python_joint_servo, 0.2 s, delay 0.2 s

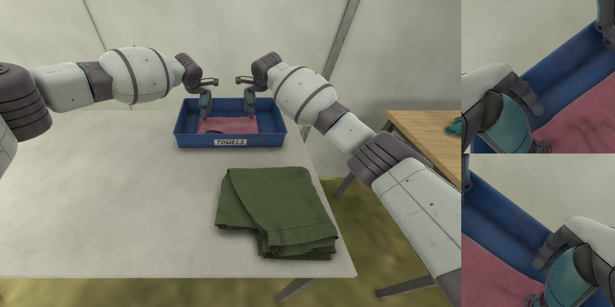R joints 97 20 -57 65 44 -73 30, 976 -90 59, -9 0 -100, 99 11 -9, 43, tips 21 26 153, 30 90 155, 6 90 155. L joints 119 28 -101 69 71 -53 45, 964 115 57, -9 -1 -100, -99 9 9, 42, tips 21 -27 153, 30 -90 155, 6 -90 155. Torso joints 393. Base. Head 0 46. Camera 231 0 544, 70 0 -72, 0 -100 0
right.servo_j([1.685, 0.354, -0.990, 1.135, 0.766, -1.268, 0.517])
right.gripper.move(0.043)
right.move_thumb(0.021, 0.026, 0.153)
right.move_index(0.030, 0.090, 0.155)
right.move_middle(0.006, 0.090, 0.155)
left.servo_j([2.071, 0.487, -1.758, 1.200, 1.241, -0.933, 0.782])
left.gripper.move(0.042)
left.move_thumb(0.021, -0.027, 0.153)
left.move_index(0.030, -0.090, 0.155)
left.move_middle(0.006, -0.090, 0.155)
torso.move(0.393)
base.move(0.000, 0.000, 0.000)
head.move(0.000, 0.801)

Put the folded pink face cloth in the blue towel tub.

right.servo_j([1.670, 0.356, -1.013, 1.126, 0.758, -1.226, 0.529])
right.move_index(0.030, 0.089, 0.155)
left.servo_j([2.058, 0.479, -1.783, 1.187, 1.229, -0.902, 0.802])
left.move_thumb(0.021, -0.026, 0.153)
left.move_index(0.030, -0.089, 0.155)
torso.move(0.392)
head.move(0.002, 0.801)
